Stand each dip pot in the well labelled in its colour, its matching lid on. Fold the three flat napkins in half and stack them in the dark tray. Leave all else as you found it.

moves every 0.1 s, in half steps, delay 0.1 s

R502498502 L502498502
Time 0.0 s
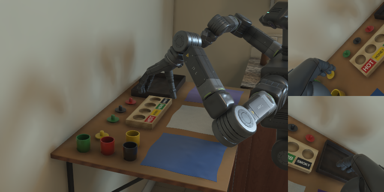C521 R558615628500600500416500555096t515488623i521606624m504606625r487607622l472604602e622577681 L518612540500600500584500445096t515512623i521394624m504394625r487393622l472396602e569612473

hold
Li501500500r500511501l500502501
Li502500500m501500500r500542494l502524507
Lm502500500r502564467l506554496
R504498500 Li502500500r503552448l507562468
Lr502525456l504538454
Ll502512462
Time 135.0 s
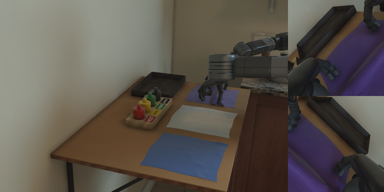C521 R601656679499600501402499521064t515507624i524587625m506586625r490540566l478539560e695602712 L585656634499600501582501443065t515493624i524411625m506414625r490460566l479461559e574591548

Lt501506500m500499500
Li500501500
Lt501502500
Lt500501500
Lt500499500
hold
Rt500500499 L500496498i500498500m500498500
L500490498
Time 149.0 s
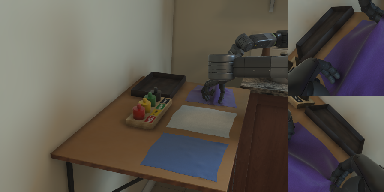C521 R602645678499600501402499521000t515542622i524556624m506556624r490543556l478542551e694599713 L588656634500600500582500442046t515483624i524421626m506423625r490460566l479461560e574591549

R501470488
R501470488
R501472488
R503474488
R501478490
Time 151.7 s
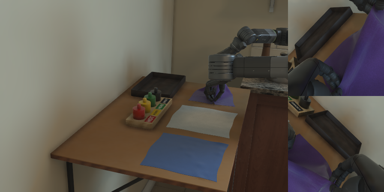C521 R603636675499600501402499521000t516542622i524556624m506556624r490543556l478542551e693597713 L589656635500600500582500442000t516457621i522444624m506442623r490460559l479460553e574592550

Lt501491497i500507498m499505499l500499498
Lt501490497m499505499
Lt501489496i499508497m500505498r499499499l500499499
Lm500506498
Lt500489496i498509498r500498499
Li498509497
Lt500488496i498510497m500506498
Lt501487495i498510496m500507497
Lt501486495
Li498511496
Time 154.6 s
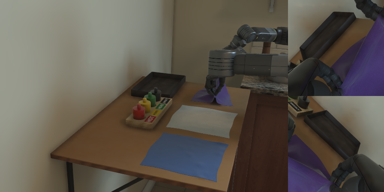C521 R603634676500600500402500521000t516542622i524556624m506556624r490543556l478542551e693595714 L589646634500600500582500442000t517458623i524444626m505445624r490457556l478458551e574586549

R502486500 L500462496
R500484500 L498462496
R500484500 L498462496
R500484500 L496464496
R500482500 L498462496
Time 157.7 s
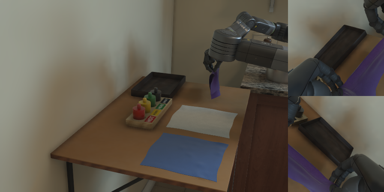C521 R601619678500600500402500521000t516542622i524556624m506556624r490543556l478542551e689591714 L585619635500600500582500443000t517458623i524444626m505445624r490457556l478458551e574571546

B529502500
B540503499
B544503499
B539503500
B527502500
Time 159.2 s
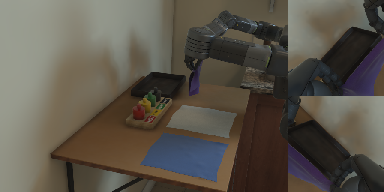C521 R581619685500600500402500521000t516542622i524556624m506556624r490543556l478542551e669591721 L564619642500600500582500442000t517458623i524444626m505445624r490457556l478458551e554571554

hold
hold
hold
hold
hold
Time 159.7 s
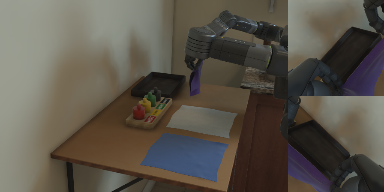C521 R580619685500600500402500521000t516542622i524556624m506556624r490543556l478542551e669591721 L564619642500600500582500442000t517458623i524444626m505445624r490457556l478458551e554571554

hold
hold
hold
hold
hold
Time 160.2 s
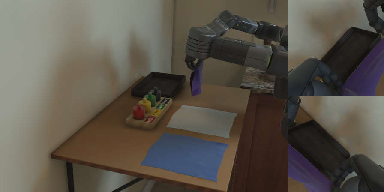C521 R581619685500600500402500521000t516542622i524556624m506556624r490543556l478542551e669591721 L564619642500600500582500442000t517458623i524444626m505445624r490457556l478458551e554571554

hold
hold
hold
hold
hold
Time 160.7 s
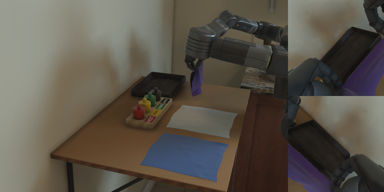C521 R581619685500600500402500521000t516542622i524556624m506556624r490543556l478542551e669591721 L564619642500600500582500442000t517458623i524444626m505445624r490457556l478458551e554571554

hold
hold
hold
hold
hold
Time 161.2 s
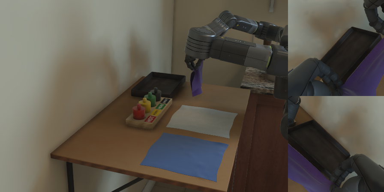C521 R581619685500600500402500521000t516542622i524556624m506556624r490543556l478542551e669591721 L564619642500600500582500442000t517458623i524444626m505445624r490457556l478458551e554571554

hold
hold
hold
R494500500 L494500500
R486502503500500502500 L486502503500500502500
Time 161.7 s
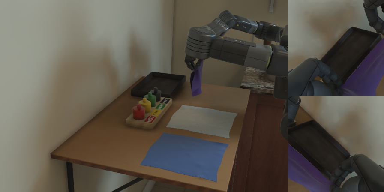C521 R580619686500600500402500521000t516542622i524556624m506556624r490543556l478542551e669591721 L564619642500600500582500442000t517458623i524444626m505445624r490457556l478458551e554571554

R476506507 L476506505502500504500
R470506510502500504500 L470508508502500504500
R467508512502500504500 L466508510502500504500
R464508510502500506500 L466508510502500504500
R464510510502500506500 L466508510502500506500
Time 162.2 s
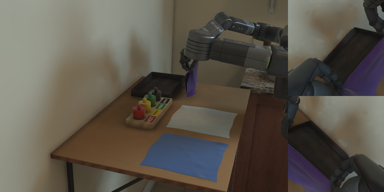C521 R573622688497600501402497521000t516542622i524556624m506556624r490543556l478542551e665593720 L557622645497600501582503442000t517458623i524444626m505445624r490457556l478458551e553573554

R467510512 L464510510
R467510512502500504500 L464510510502500504500
R467510512502500504500 L466512510502500504500
R465512512502500506500 L466514510502500504500
R466514510 L466514510502498504500e500506504
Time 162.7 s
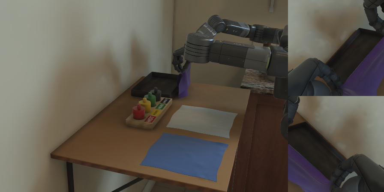C521 R564625692494600502402493521000t516542622i524556624m506556624r490543556l478542551e661595719 L548625648494600502581506442000t517458623i524444626m505445624r490457556l478458551e553576554

R466516510502500504500 L466516510502500504500
R468516510502500504500 L468514510502500506500
R468516510 L468518510
R468518510500500504500 L468518510502500504500
R468518510502500504500 L468518510502500504500
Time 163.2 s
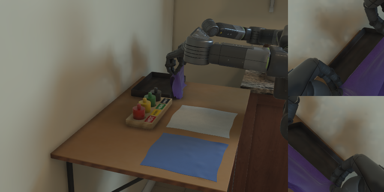C521 R556629694491600503403491520000t516542622i524556624m506556624r490543556l478542551e656598718 L540629651491600503581509443000t517458623i524444626m505445624r490457556l478458551e553579556

R468518510502500506500 L468518510502500504500
R468518510 L468518510502500504500
R468518510502500504500 L468518510502500504500
R468518510502500504500 L466518510502500504500
R468516510 L468518510502500504500e503508512
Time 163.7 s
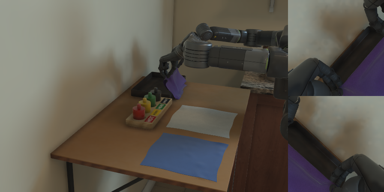C521 R548634697488599505403488520000t516542622i524556624m506556624r490543556l478542551e652600716 L532634654488599504581512443000t517458623i524444626m505445624r490457556l478458551e553582558

R467516512502502504500 L468518510502500504500
R467516512502502504500 L468516510502500504500
R468518510502500506500i498491497 L466516508502500504500
R468518510 L466518508502500504500
R468516508500500504500 L468518510502500504500
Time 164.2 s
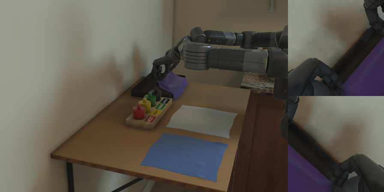C521 R540639701485599506403484520000t515542622i523556625m506556624r490543556l478542551e647603713 L524639657486599506581515443000t517458623i524444626m505445624r490457556l478458551e554585560

R468516510500500504500 L468516510502500504500
R468516510502500504500 L466516510502500504500
R467516512502500504500 L466516510500500504500
R466514510502500504500 L466516510502500504500
R466514510502500504500 L468514510502500504500
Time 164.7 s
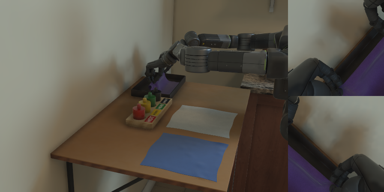C521 R532644704483598506404482520000t515542622i523556625m506556624r490543556l478542551e641605710 L516643660483598506580518443000t517458623i524444626m505445624r490457556l478458551e555589564

R470512508 L468514508
R472512507502500504500 L472512509502500504500e509506522
R478508507 L478508507
R484506505 L484504503
L492502500
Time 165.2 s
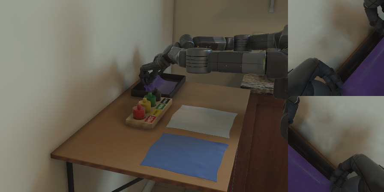C521 R525647706481598507404480520000t515542622i523556625m506556624r490543556l478542551e636606707 L509647662481598507580520443000t517458623i524444626m505445624r490457556l478458551e557591568

R498498498
hold
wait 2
R504490498 L504490496
R506484496 L508484494
R510474495500500498500 L512474493500500498500
